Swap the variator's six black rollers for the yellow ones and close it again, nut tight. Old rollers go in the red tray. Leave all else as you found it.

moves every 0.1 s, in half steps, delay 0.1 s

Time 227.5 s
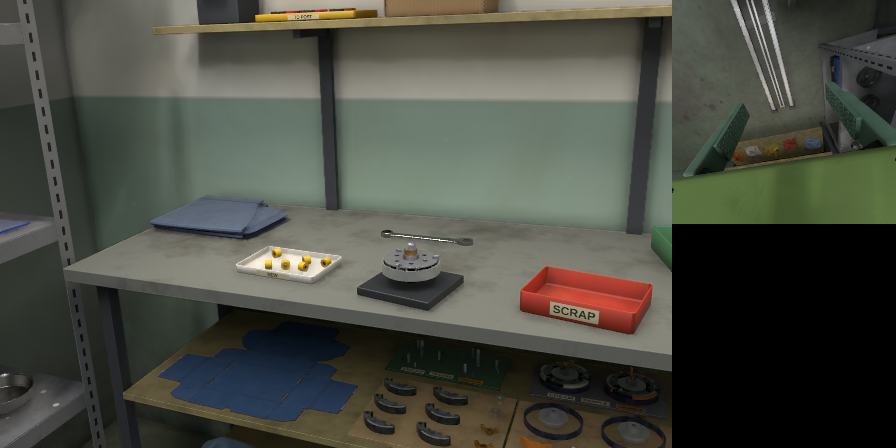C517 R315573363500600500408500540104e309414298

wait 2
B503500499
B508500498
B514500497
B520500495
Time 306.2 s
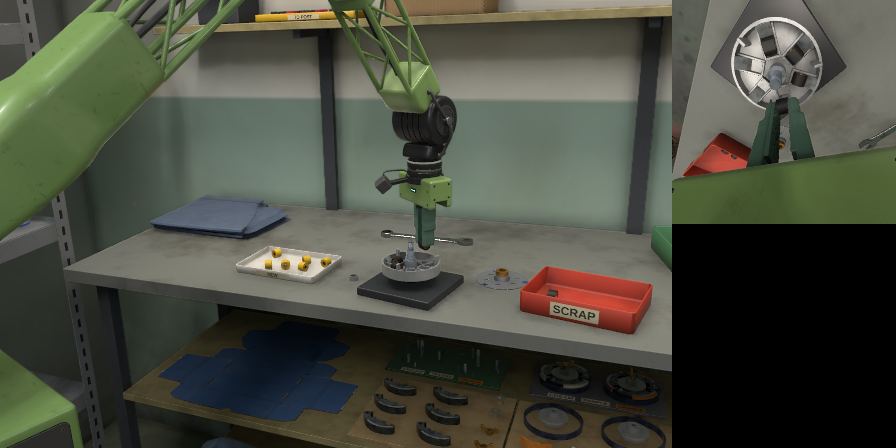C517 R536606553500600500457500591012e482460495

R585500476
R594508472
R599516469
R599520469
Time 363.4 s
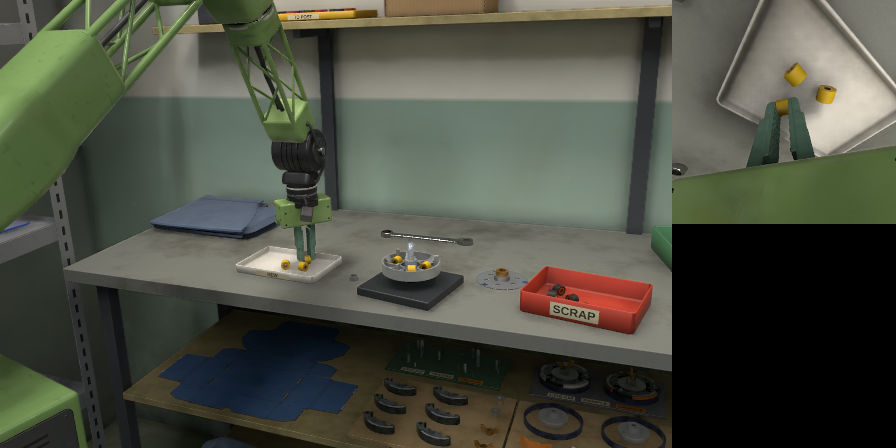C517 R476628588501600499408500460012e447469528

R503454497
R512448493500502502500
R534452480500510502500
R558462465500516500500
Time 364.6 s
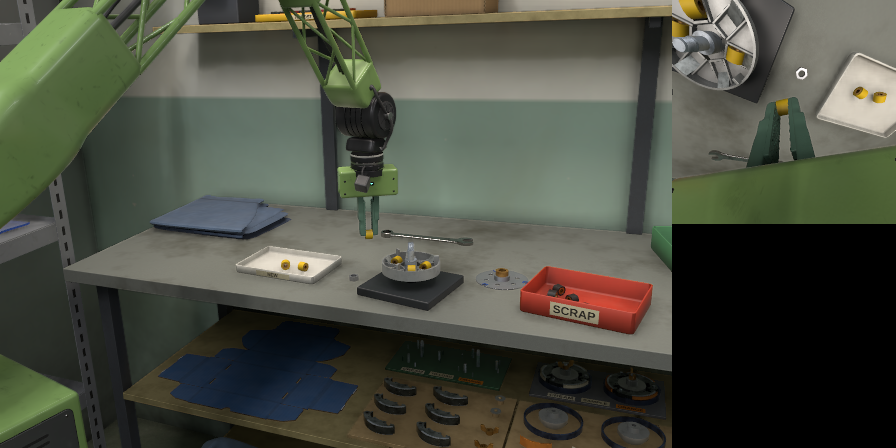C517 R514608566500600500400500494012e469458505

R571506456500520500500
R556514467500516500500
R531522483
R510528494500502500500
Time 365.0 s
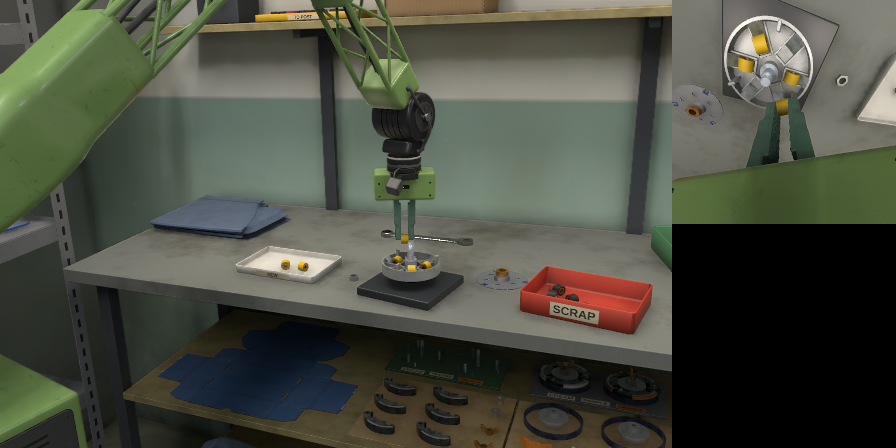C517 R529609558500600499400500508012e477461501

R498518500
R500506500
R500500500
hold
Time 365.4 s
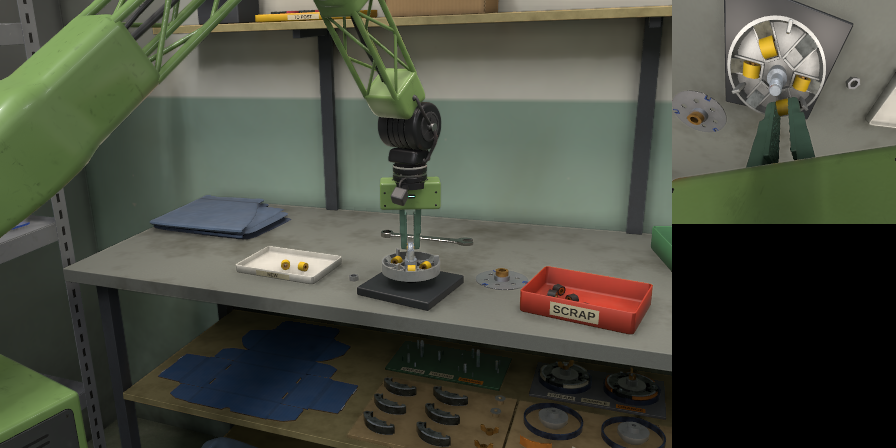C517 R529613558500600500400500508012e478462502

hold
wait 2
R500504500
R500510500
R500514500
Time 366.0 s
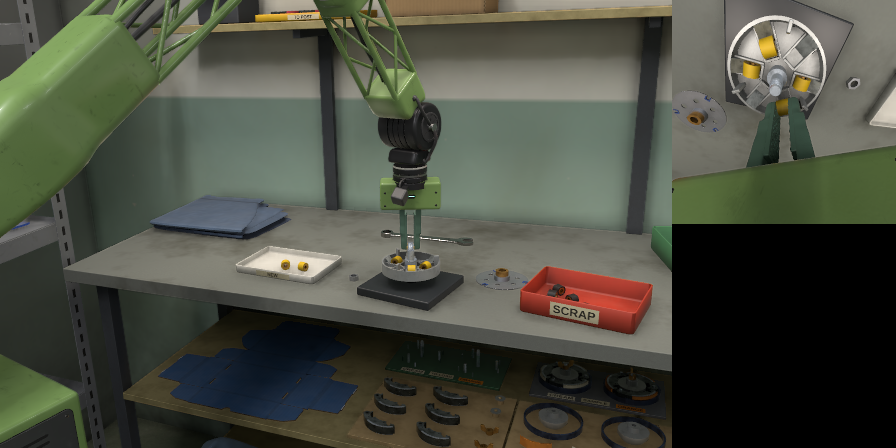C517 R529613558500600500400500508012e478463502

R500514500
R500512500
R500512500
R500514500
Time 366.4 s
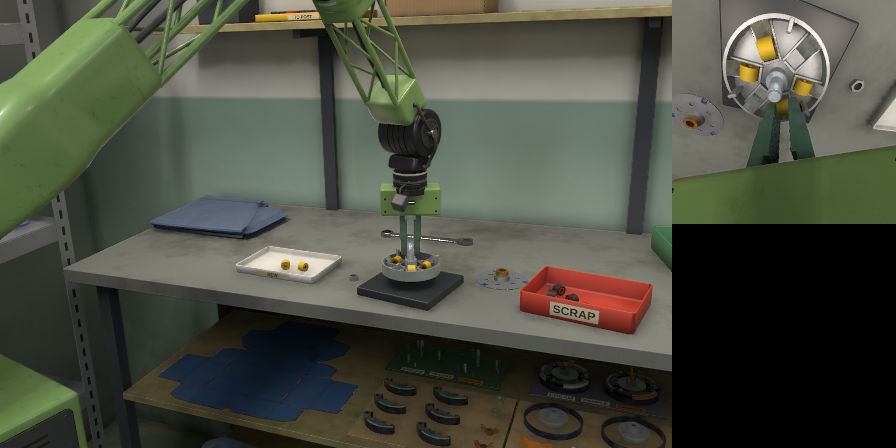C517 R529616558500600500400500508012e479465503

R500512500
R500508500
hold
hold
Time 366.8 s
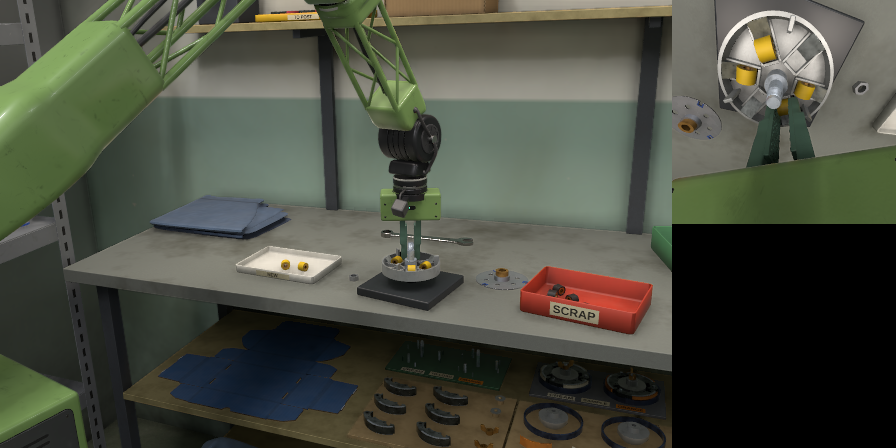C517 R529618558500600500400500508012e479466504

R500502500500500500510
R500502500500500500505
hold
hold
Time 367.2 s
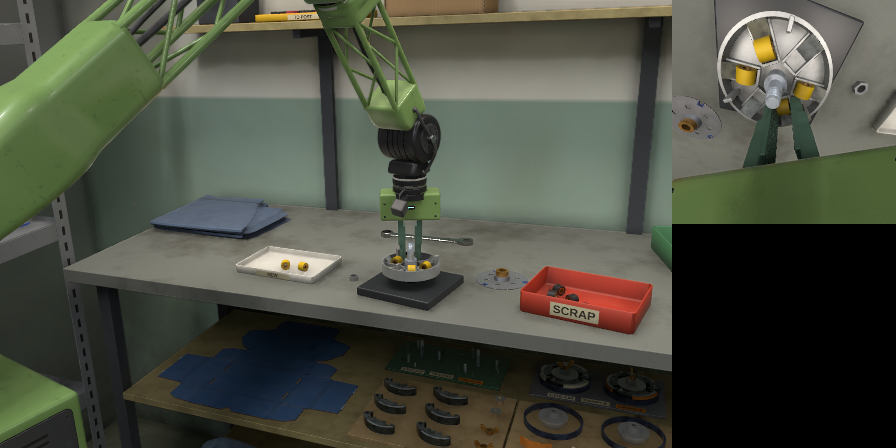C517 R529618558500600500400500508018e479466504

R500490500
R500476500
R498462501500502500500
R493454502
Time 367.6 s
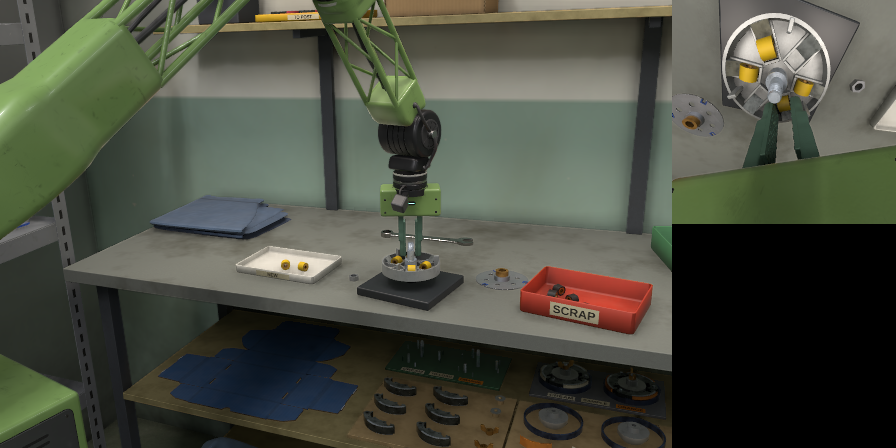C517 R529613558500600500400500509018e478463502

R472462511500508500500
R443482522500518500500
R419502533500526500505
R411512535500528500500
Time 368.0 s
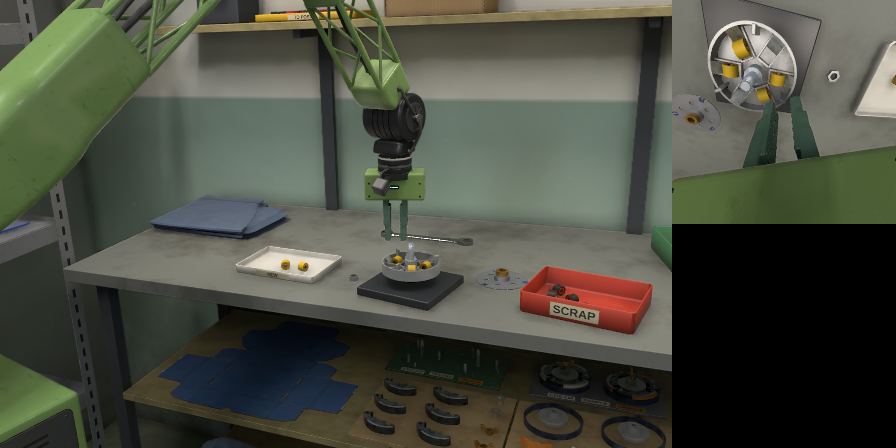C517 R517609562500600500402500521018e470458504

R408518536500530500500
R406524538500530500500
R406526538500530500500
R406526536500528500500
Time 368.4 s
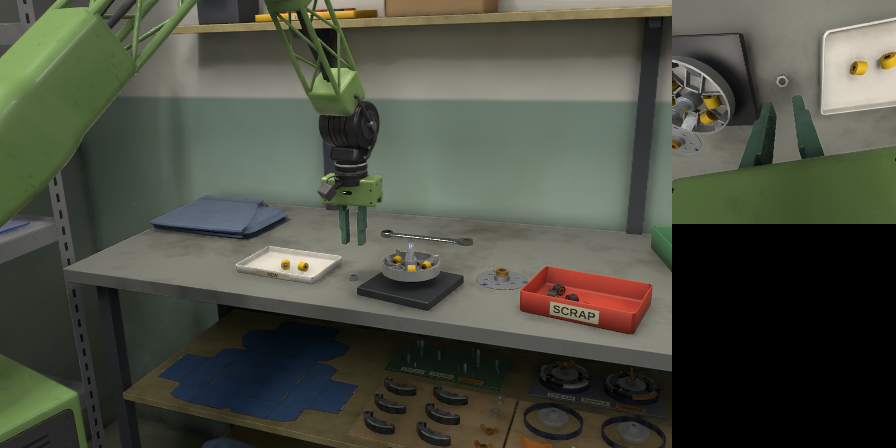C517 R496614570500600500410500543023e458458513

R410526537500528500500
R415528534500528502500
R431526528500522502500
R454522519500514500500
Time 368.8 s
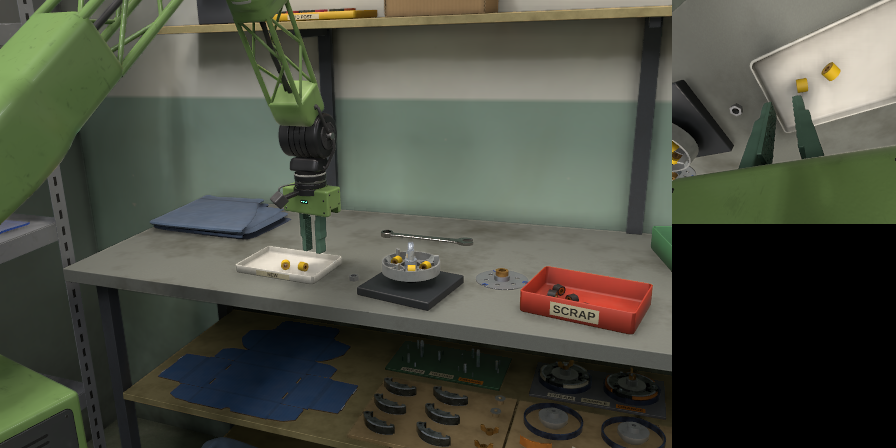C517 R478620577500600499420500560023e448460521

R475516510500508500500
hold
hold
hold
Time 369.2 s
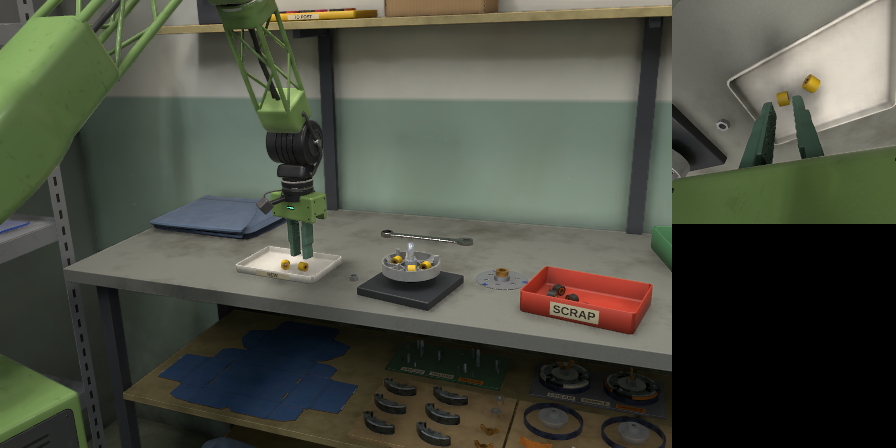C517 R475622579500600499422500563023e447462523

hold
R500500500
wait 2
R500510500
R502522500
R502528500
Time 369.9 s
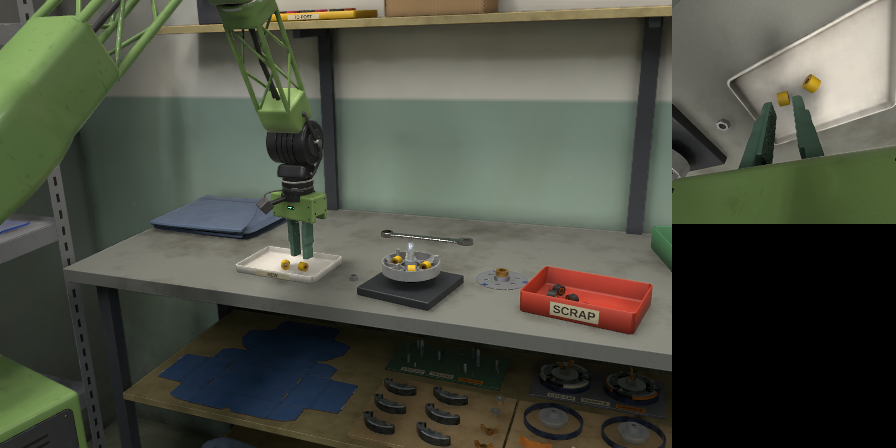C517 R475623579500600499422500563023e447463524

R500524500500502500500
R500514498
R500506500
R500502500
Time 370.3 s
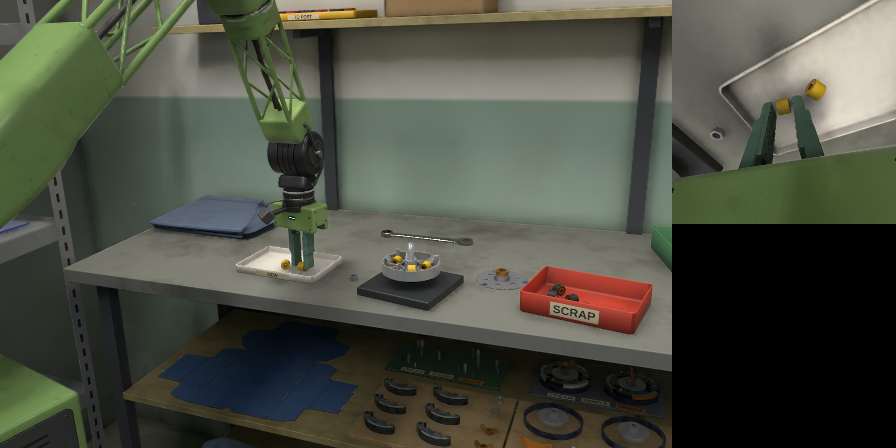C517 R475627579500600499423500563023e448466525

R500502500500500500477
hold
hold
hold
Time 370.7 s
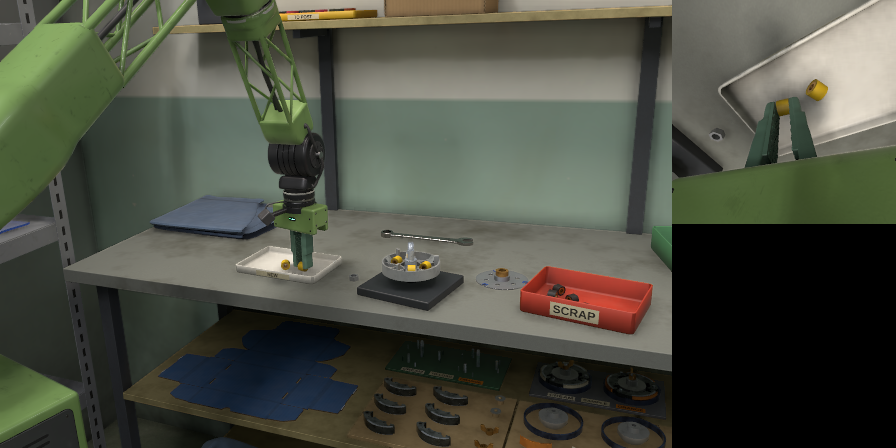C517 R475628579500600499423500563013e448466525

hold
hold
hold
hold
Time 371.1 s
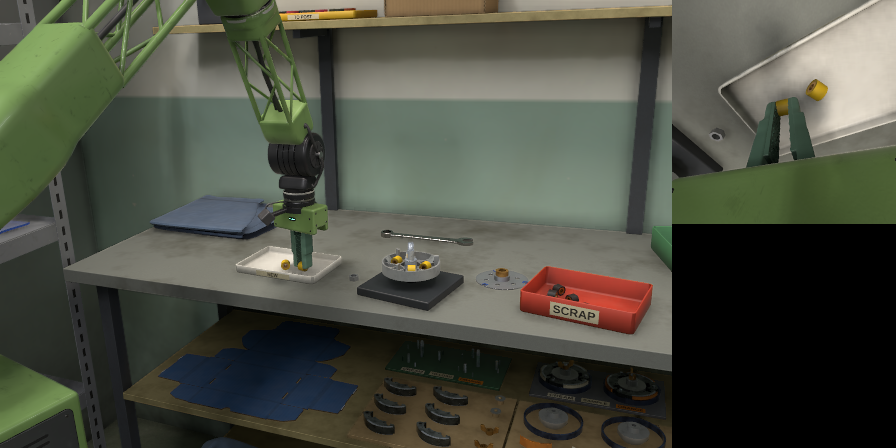C517 R475628579500600499423500563012e448466525

R500484500
R500468500
R503452497
R512448495500502500500
